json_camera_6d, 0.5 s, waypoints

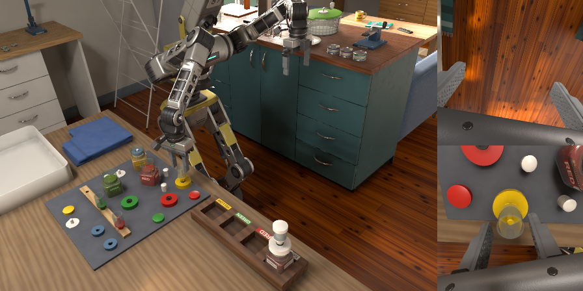R -140 75 1342, 7 83 55, -84 -25 49, 46. L 301 -304 1419, 8 83 56, 76 -41 51, 110. Base. Camera 894, -8 -83 -56
{"right": {"position": [-0.140, 0.075, 1.342], "rotation": [-0.543, 0.498, -0.677, -0.837, -0.249, 0.488], "gripper": 0.046}, "left": {"position": [0.301, -0.304, 1.419], "rotation": [-0.651, -0.381, 0.657, 0.755, -0.413, 0.509], "gripper": 0.110}, "base": [0.000, 0.000, 0.000]}

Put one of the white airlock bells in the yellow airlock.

{"right": {"position": [-0.197, 0.045, 1.379], "rotation": [-0.535, 0.503, -0.678, -0.842, -0.250, 0.479], "gripper": 0.035}, "left": {"position": [0.301, -0.304, 1.419], "rotation": [-0.651, -0.381, 0.657, 0.755, -0.413, 0.509], "gripper": 0.110}, "base": [0.000, 0.000, 0.000]}
